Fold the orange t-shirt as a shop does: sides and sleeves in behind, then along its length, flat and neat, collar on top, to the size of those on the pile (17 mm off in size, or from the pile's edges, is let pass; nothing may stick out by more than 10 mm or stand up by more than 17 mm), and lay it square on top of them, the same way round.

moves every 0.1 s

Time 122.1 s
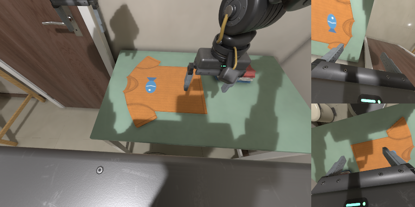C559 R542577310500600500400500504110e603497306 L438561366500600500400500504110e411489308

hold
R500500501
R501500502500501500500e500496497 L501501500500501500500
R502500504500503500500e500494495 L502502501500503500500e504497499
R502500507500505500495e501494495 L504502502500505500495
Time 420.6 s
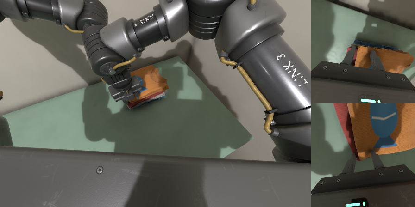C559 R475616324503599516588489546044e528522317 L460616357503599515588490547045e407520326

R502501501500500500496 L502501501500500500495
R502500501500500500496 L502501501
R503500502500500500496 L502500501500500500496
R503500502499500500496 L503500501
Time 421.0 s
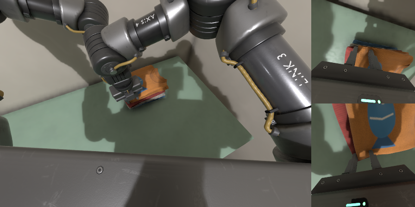C559 R476616324504599516588489546034e528522317 L461616358504599516588489547032e408520326

R503501502499500500496 L503500502500500500496
R503500501500500500496 L503500502
R503500501500500500496 L503500501500500500496
R503500502500500500496 L503500501
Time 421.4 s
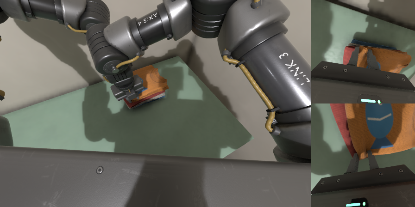C559 R477616325504599516588489547027e530521318 L462616358504599516588489547025e409520327

R503501502500500500496 L503501502500500500496
R503501501500500500496 L503501502
R502500501500500500496 L503500501500500500496
R502500501500500500496 L503500501
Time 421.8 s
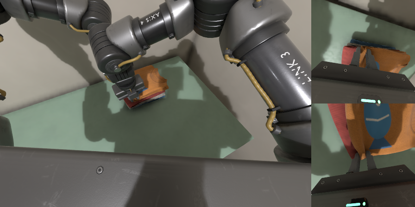C559 R478616325504599516588489547019e531521318 L463616359504599516588489547017e410520327

R502500501500500500496 L502500501500500500496
R502500501500500500496
R501500501500500500496 L501500501500500500496
R501500500500500500496
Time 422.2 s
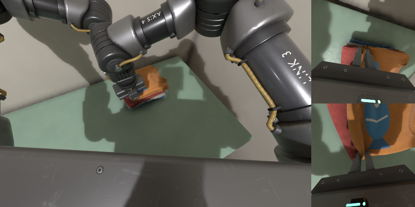C559 R479616326504599516588489547013e531521318 L463616359504599516588489547011e410520327

R501501500500500500496 L501501500500500500497
hold
R500501500500500500497 L500501500500500500497
L500500501
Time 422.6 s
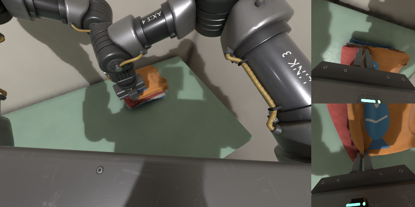C559 R479616326504599516588489547008e531521318 L464616359504599515588489547006e410521327

hold
hold
R500501500500500500497
R500501500500500500505
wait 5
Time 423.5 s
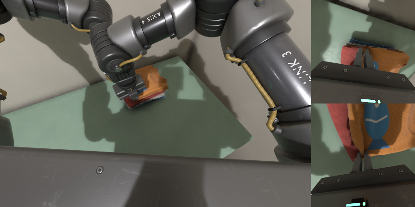C559 R479616326504599516588489547007e531521318 L464616359504599515588489547006e410520327

R500499500 L501499500
R501498500 L501498500
R501495500 L500495500
R501493500 L500492500
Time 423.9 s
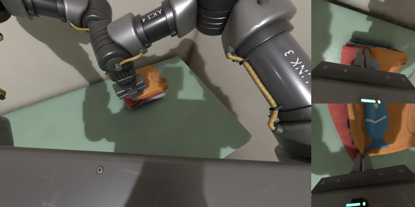C559 R479614326504599516588489547007e531520318 L464615359504599515588489547006e410520327

R500490500 L500489499
R500488499 L500488499
R500487499 L500487499
R500487499 L500486499
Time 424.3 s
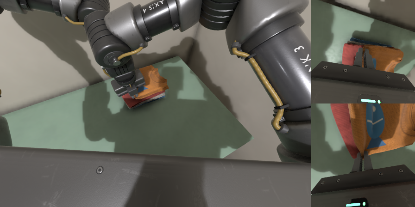C559 R479609326504599516588489547007e532517317 L464610359504599516588489547006e410517326

R500487499 L499487499
R499487498 L498487498
R498489498 L497489497
R498492498 L498491497
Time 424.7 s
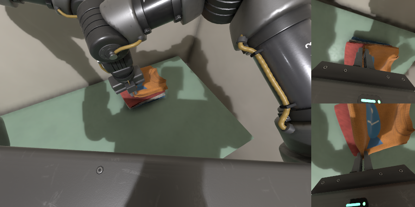C559 R479605325504599516588489547007e533514316 L463605358504599516588489547006e409514324

R498494498e499493496 L498494498
R499496499e500492496 L499496499
Re500494497
hold
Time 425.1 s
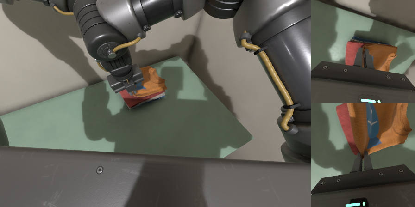C559 R478603325504599516588489547007e532511315 L462603357504599516588489547006e408512323

hold
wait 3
R499500499 L499500500
hold
R498501499 L498501499e500497499
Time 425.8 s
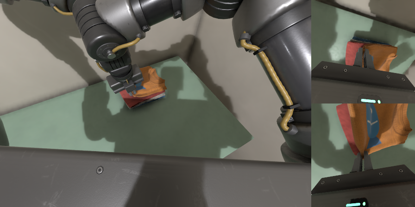C559 R478603324504599516588489547007e532511314 L462603357504599515588489547006e408513323

R498503499 L498503498
R498505499499500501500 L498505498
R498509499 L498509499500500501500
R498512499499500501500 L498513499
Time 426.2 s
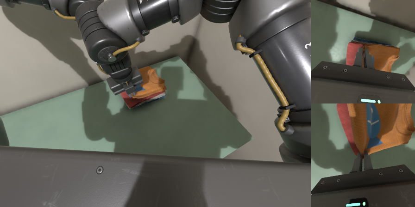C559 R477606324503599515588490547007e531513315 L461606357503599516588490547006e408513323

R499514499500500501500 L499515499499500501500
R499514499500500501500 L499514499499500501500
R499513499500500501500 L499512499
R499511499499500501500 L499511499500500501500
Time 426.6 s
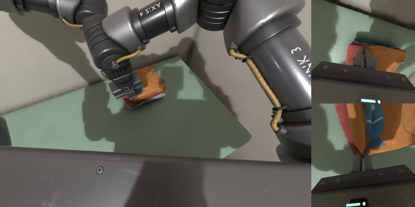C559 R476612324502599515588491547007e531517317 L461612356502599514588492547006e408517325

R500509499499500501500 L500510500500500501500
R500508500 L500509500
R500506500500500501500 L500506500
R500503500 L500503500
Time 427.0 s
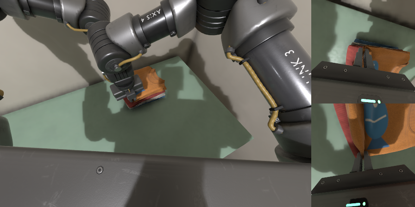C559 R476615324500599514588493547007e531520318 L460615356501599514588492547006e409519326

hold
hold
hold
R500501500
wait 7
R501500500500500500513 L500500501500500501514
hold
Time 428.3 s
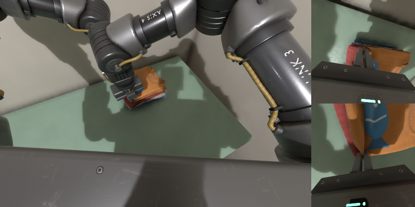C559 R476615324500599514588493547007e531520318 L461615357501599514588493547006e409519326

R500498500 L501499500
R500497500 L500497499
R500494500 L500494499499500500500
R499493499499500501500 L500492500
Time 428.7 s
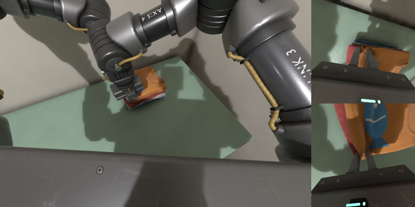C559 R476614324500599514588493547020e531519318 L460614356500599514588493547020e410518326

R499493499 L499493500500500501500
R498494499499500501500 L498495499500500502500
R495497498499500502500 L496497497499500502500
R493499496 L494499496498500502500
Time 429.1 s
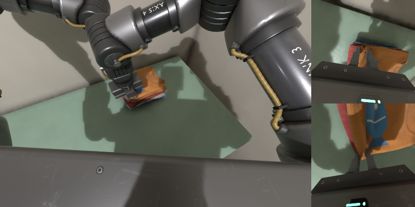C559 R475612323498599513588496547020e532518318 L460612356498599513588495547020e410517325

R492501495499500502500 L491501496
R491501495499500502500 L491501496499500502500
R492502496499500502500 L492501496499500502500
R494502497499500502500 L495502497499500502500
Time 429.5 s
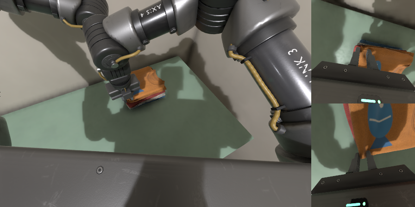C559 R472612321496599511588498547020e531519317 L456612354496599511588499547020e409517325

R497502498 L497502498
R498502499500500501500 L498502498
R499501499
hold
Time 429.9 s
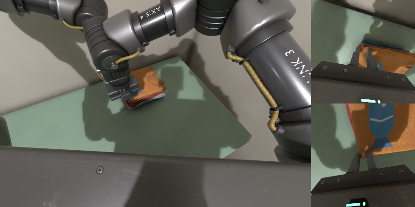C559 R471613321494599511588500547020e531520318 L455613354495599511588500547020e408517325

L500500500
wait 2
R499500499
R498500499500500500507 L499500499500500500506
R498500499 L498500499
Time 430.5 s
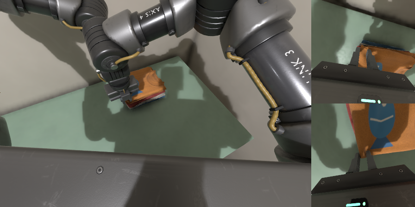C559 R470613320494599511588500547020e531520318 L455613353495599510588500547020e408517325

R498500499499500501514 L497500498500500500513
R497501498 L497501498
L498501499
R499502499500500501500 L499502499
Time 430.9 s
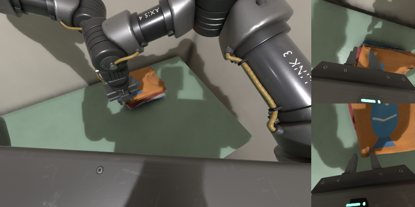C559 R469613320494599510588501547034e530521318 L454613353495599511588500547033e407517325

R500503499 L499503499
R500504500 L500504500e503499500
R501505500 L501505500500500500503e504500501
R501506500 L501505501
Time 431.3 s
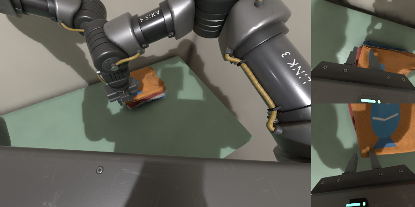C559 R469614320493599510588502547034e531522318 L454615353495599511588500547033e408517325

R501505500 L501505501
R501504501 L501504501
R501503501 L501503500
L501503500
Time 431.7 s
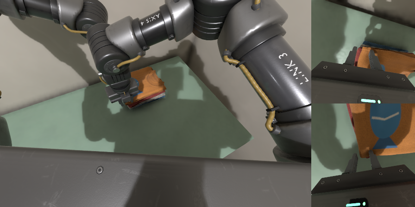C559 R470616320493599510588502547034e531523319 L454616353495599511588500547036e408518326

hold
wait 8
L501502500
R501499500 L501500500
R501497500 L501497500
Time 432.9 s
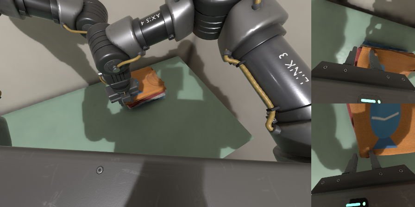C559 R470616320493599510588502547034e531523319 L454616353495599511588499547036e408518325

R500492500 L501493500
R500487500 L500487500
R500481500 L500482500
R501478500 L501479500
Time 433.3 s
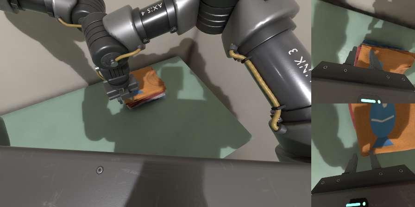C559 R470610320493599510588502547034e532520318 L454610353495599511588500547036e408515324

R503476501 L503477501500500501500
R505475503 L504475502
R510474506 L509473505499500501500
R515473509499500501500e520480498 L514472508499500501500
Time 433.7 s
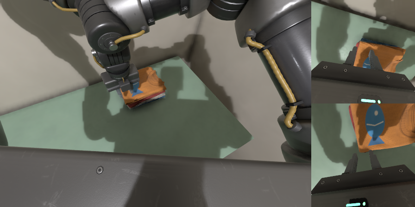C559 R472600321493599510588502547034e536513317 L456601354494599510588501547036e410509322

R521474511 L519473511499500502500
R524475513 L523475512499500502500
R524477514500500501500 L523477513499500502500e532485499
R524480513499500502500 L523479513e534482496
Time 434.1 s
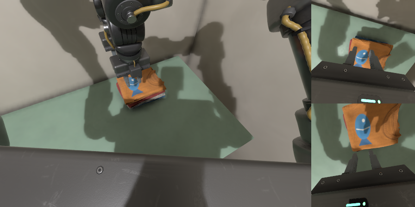C559 R482589327491599509588504547034e546505316 L465589360491599508588504547036e421502321

R524482513 L523482513500500502500e536482495
R524484514499500501500 L523483513499500502500e536488496
R524486514499500501500 L523486513499500502500
R523488513499500501500 L522488513
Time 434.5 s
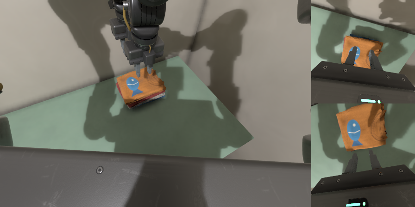C559 R492582333489599508588506547034e558502317 L475582366489599507588507547036e436497320

R521490512500500501500 L520491512500500501500
R520492511500500501500 L519492511500500501500
R517494509499500501500 L517494509
R514496508 L514496508500500501500
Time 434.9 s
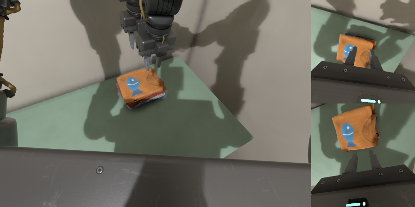C559 R500579338487599507588508547034e567501317 L483579370487599507588508547036e448498320

R510498506 L509498506
R506499504 L505498503
L502499501500500500500
hold
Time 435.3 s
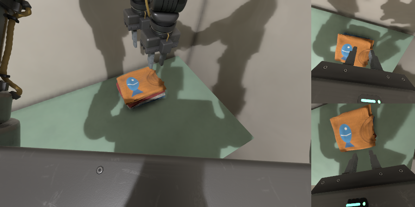C559 R502579339487599507588508547034e570501317 L485579371487599507588509547036e453499320

L500500500
R500500500
hold
R501500500 L500501500
R502500500 L501502500
R505501501 L502506501
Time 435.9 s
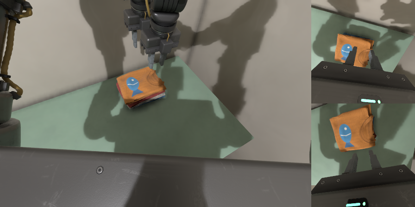C559 R502579339487599507588508547034e570501317 L485579371487599507588509547036e453499320

R508502501 L504510501
R511503502 L506514502500500500497
R514503503 L507517502
R516504503 L507520503
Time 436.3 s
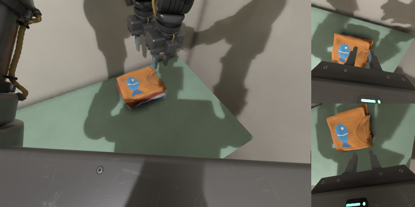C559 R507580340487599507588508547034e574501317 L487585372487599507588509547033e455503322

R518505503 L507522503
R519505503 L507525502500500500497
R519504503 L506525501
R519505503 L505525501
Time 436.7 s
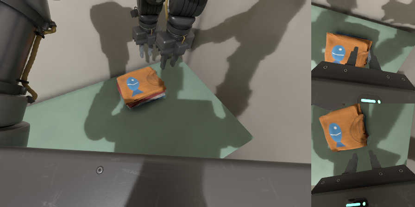C559 R514582341487599507588508547034e581503317 L490595373487599506588509547030e457509325

R519505504 L505525501
R518505503 L505524501
R517504503 L504522501
R515503502 L502519500
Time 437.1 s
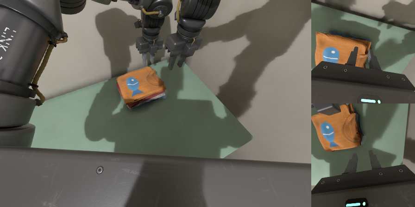C559 R522584343487599507588508547034e588505317 L492605374487599506588509547030e458516328

R512502502 L501516500
R509502501e508499497 L501513500
R506502501e506498498 L501508500
L501504499
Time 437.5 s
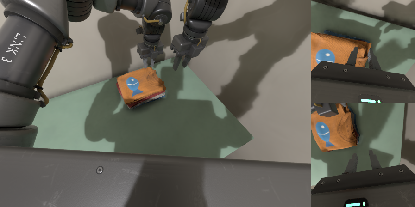C559 R526585344487599507588508547034e592505316 L492610374487599506588509547030e459520329

R501500500
L500501500
hold
hold
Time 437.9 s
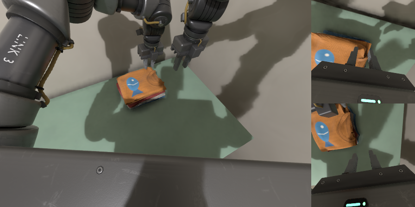C559 R527585344487599507588508547034e592505316 L493611374487599506588509547030e459520329

L499502499
L499505499
L499508499
L499509499
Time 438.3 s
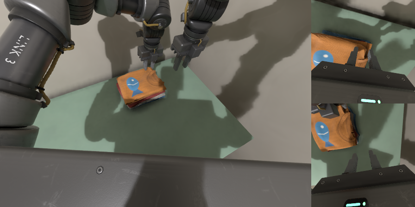C559 R527585344487599507588508547034e592505316 L492614373487599507588509547030e458522330

L499508499
L500506499
L500504500
L500502500
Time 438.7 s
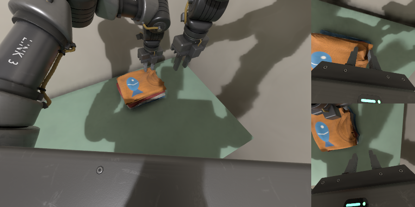C559 R527585344487599507588508547034e592505316 L492616373487599506588509547030e458523330

hold
L500500500500500500492
hold
hold
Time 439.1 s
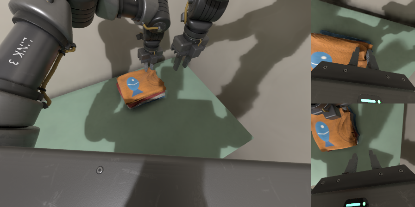C559 R527585344487599507588508547034e592505316 L492616373487599506588509547022e458523330

hold
L500500500500500500497
hold
L500500500500500500493
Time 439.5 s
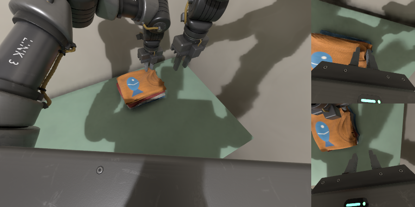C559 R527585344487599507588508547034e592505316 L492616373487599506588509547014e458523330

hold
L500500500500500500496
hold
L500500500500500500497
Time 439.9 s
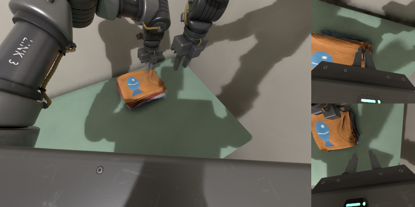C559 R527585344487599507588508547034e592505316 L492616373487599506588509547009e458523330

hold
hold
hold
hold
L500501500
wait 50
L500500500
L500498500
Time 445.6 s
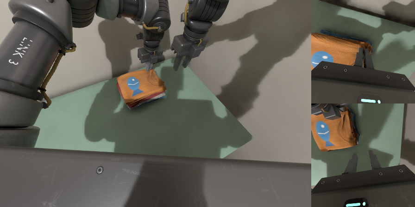C559 R527585344487599507588508547034e592505316 L492616373487599506588509547004e458523330

L500496500
L500495501
L500495501e501494497
L500495501
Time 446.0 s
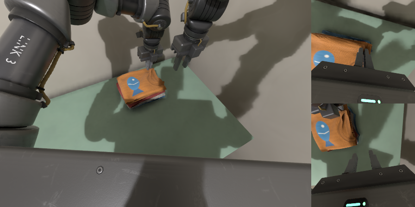C559 R527585344487599507588508547034e592505316 L492613373487599506588509547004e459521330

hold
L499498502
L500500503500500501500
L501500504
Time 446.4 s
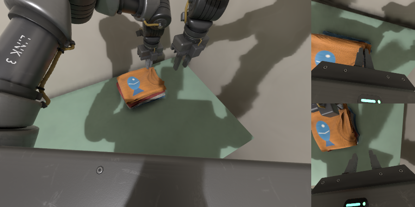C559 R527585344487599507588508547034e592505316 L492613374486599506588510547004e460521329

R500500500 L501501503
L500500503500500501500
L500500502
hold
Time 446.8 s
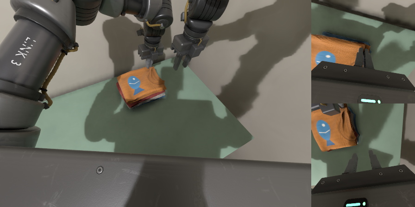C559 R526585344487599507588508547034e592505316 L492613375485599506588511547004e462522329

hold
hold
L500502500
L500504500
L501505500
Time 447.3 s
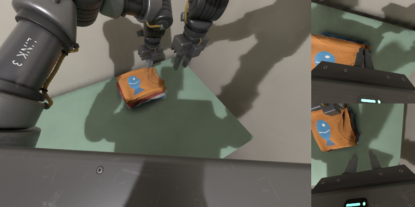C559 R526585344487599507588508547034e592505316 L492614375485599506588511547004e462522329

L501504500500500500505
hold
L501501501500500500504
L501501501
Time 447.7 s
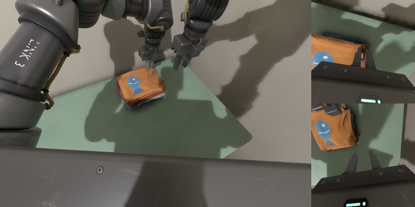C559 R526585344487599507588508547034e592505316 L493615376485599506588511547011e462523329

L501501500
hold
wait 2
L501498500500500500503
L501495501500500499504
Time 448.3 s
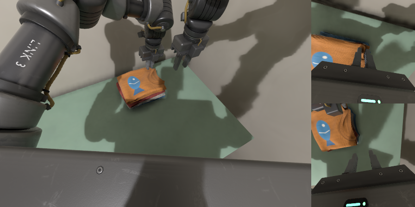C559 R527585344487599507588508547034e592505316 L493615375485599506588511547011e463523329

L501491501
L501487500
L501482500501500499500
L500479499501500499503
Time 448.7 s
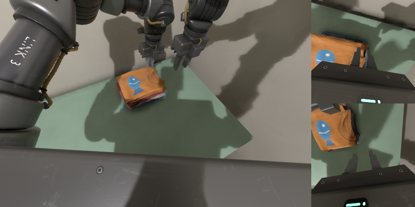C559 R526585344487599507588508547034e592505316 L494610376486599506588509547015e462520328

L497476496501500498500
L494474492501500498503
L490473487
L489476484500500499500
